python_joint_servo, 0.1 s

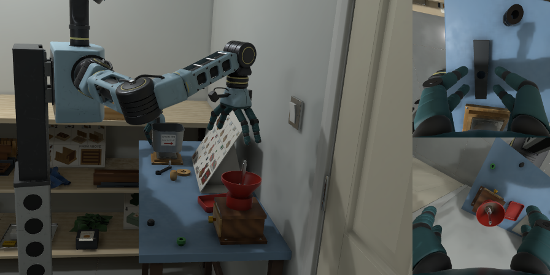R joints 63 80 -42 100 -91 112 90, 418 -445 336, 0 0 -100, -30 95 0, 112, tips 19 -79 123, 19 79 123, -19 79 123, -19 -79 123. L joints 42 66 -57 67 -102 72 -6, 455 521 45, 0 0 -100, 100 -5 0, 43, tips 19 30 131, 19 -30 131, -19 -29 131, -19 30 131. Torso joints 767. Base. Camera -91 -1533 653, 35 90 -27, 93 -35 6
right.servo_j([1.104, 1.403, -0.738, 1.739, -1.582, 1.947, 1.570])
right.gripper.move(0.112)
right.move_thumb(0.019, -0.079, 0.123)
right.move_index(0.019, 0.079, 0.123)
right.move_middle(-0.019, 0.079, 0.123)
right.move_ring(-0.019, -0.079, 0.123)
left.servo_j([0.725, 1.159, -0.994, 1.166, -1.775, 1.251, -0.105])
left.gripper.move(0.043)
left.move_thumb(0.019, 0.030, 0.131)
left.move_index(0.019, -0.030, 0.131)
left.move_middle(-0.019, -0.029, 0.131)
left.move_ring(-0.019, 0.030, 0.131)
torso.move(0.767)
base.move(0.000, 0.000, 0.000)

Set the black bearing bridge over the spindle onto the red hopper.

right.move_thumb(0.019, -0.080, 0.123)
right.move_index(0.019, 0.080, 0.122)
right.move_middle(-0.019, 0.080, 0.123)
right.move_ring(-0.019, -0.080, 0.122)
left.servo_j([0.707, 1.118, -1.004, 1.117, -1.786, 1.211, -0.113])
left.gripper.move(0.044)
left.move_middle(-0.019, -0.030, 0.131)
left.move_ring(-0.019, 0.030, 0.132)
